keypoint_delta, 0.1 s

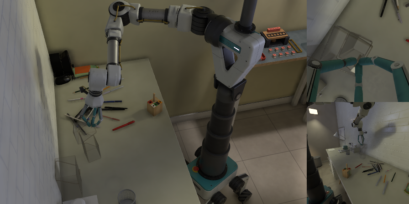R -292 1309 1102, -19 98 -8, 90 20 38, 2, tips 0 -9 199, 6 4 199, -4 4 199. Base. Camera 1554, 0 72 69, 100 0 0

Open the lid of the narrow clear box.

R482490491528507511521502508t500507498i493495497m507494497 B500500500
